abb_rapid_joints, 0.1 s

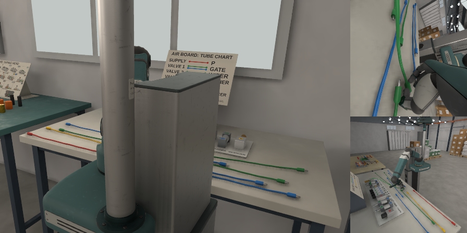R joints 61 60 74 90 142, 289 -397 4, 22 36 -91, -85 53 0, 9, tips 18 30 106, 18 64 108, 6 44 74. Torso joints 648. Base. Camera -326 507 502, 42 -86 -29, -89 -45 4
MoveAbsJ [61.1,60.0,74.0,89.7,142.2], vmax, fine, tool0;
g_MoveTo 8.7;
Set_thumb [17.5,30.3,105.8];
Set_index [17.7,64.3,107.7];
Set_middle [6.4,43.7,74.0];
Set_torso [647.8];
Set_base [0.0,0.0,0.0];

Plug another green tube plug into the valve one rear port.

MoveAbsJ [61.0,60.3,74.0,89.3,142.3], vmax, fine, tool0;
g_MoveTo 9.1;
Set_thumb [17.5,30.2,105.9];
Set_index [17.3,63.4,107.6];
Set_middle [6.4,43.7,74.2];
